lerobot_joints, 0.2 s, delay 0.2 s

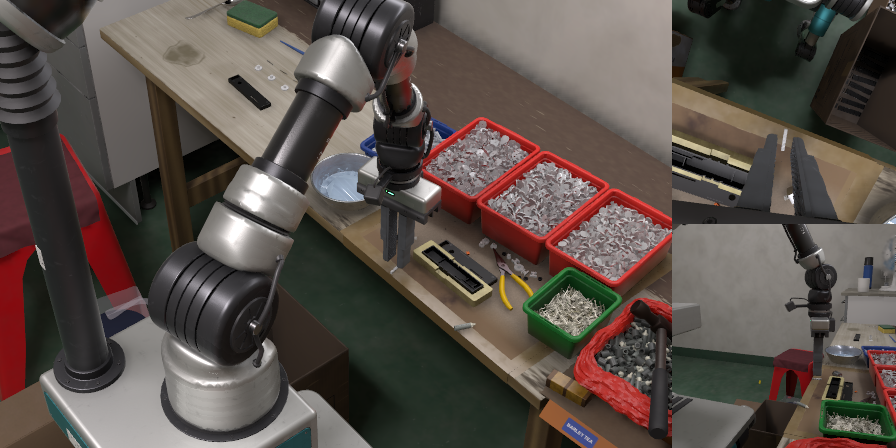R joints -14 48 12 103 -18 30 24, 472 193 32, 0 0 -100, -24 97 0, 16. Torso joints 147. Camera -411 -783 1304, 45 58 -67, 78 -62 -1
{"j1.pos": -13.7, "j2.pos": 48.3, "j3.pos": 12.0, "j4.pos": 103.4, "j5.pos": -18.0, "j6.pos": 30.2, "j7.pos": 23.8, "grip.pos": 13, "t1.pos": 147.3}

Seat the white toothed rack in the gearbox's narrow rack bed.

{"j1.pos": -14.0, "j2.pos": 49.2, "j3.pos": 11.6, "j4.pos": 103.3, "j5.pos": -18.2, "j6.pos": 29.3, "j7.pos": 24.0, "grip.pos": 13, "t1.pos": 147.2}
